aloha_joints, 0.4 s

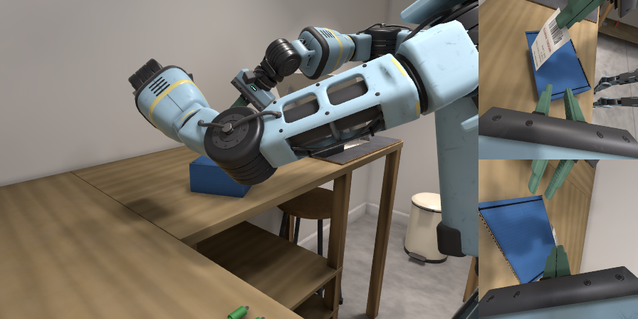R joints 105 -2 -97 71 60 -57 -32, 598 136 189, 60 31 -74, 65 34 68, 0. L joints 67 33 -29 66 86 -96 -69, 577 253 143, 4 -67 -74, -100 -5 -1, 24. Torso joints 499. Base. Camera -90 794 359, 67 -68 -30, -71 -70 0
[1.176, 0.573, -0.510, 1.158, 1.503, -1.671, -1.201, 0.22, 1.833, -0.035, -1.701, 1.240, 1.044, -0.988, -0.564, 0.00, 0.499, 0.000, 0.000, 0.000]

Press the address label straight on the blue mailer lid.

[1.176, 0.573, -0.510, 1.157, 1.503, -1.671, -1.201, 0.22, 1.805, -0.019, -1.718, 1.274, 1.002, -0.974, -0.533, 0.00, 0.498, 0.000, 0.000, 0.000]
